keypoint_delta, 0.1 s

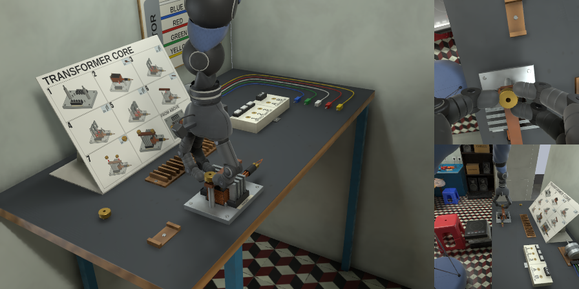R -35 490 791, 0 100 0, -69 0 73, 16, tips 0 -21 159, 15 17 160, -15 17 161. Camera 1390, -2 46 89, 100 5 0

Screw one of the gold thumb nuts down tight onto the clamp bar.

R499501500483499507519500493t500505497i500496498m500498497
